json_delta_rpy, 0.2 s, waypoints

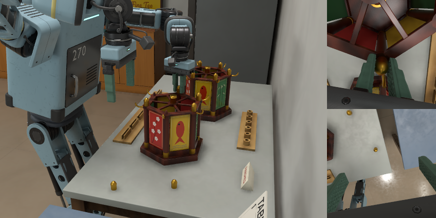R 412 -381 371, 0 0 -100, 0 -100 0, 110. L 450 63 211, 1 0 -100, -95 30 -1, 19. Base. Camera 765 -1131 690, -27 87 -42, 95 30 0

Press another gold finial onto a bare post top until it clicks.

{"right": {"position": {"x": -0.7, "y": -0.3, "z": 1.4}, "rotation": {"roll": 0.1, "pitch": -0.2, "yaw": -0.1}}, "left": {"position": {"x": -0.2, "y": 0.0, "z": 0.6}, "rotation": {"roll": 0.1, "pitch": -0.2, "yaw": -0.1}, "grip": 0.27}, "base": {"forward": -0.2, "left": 0.0, "turn_left": 0.0}}
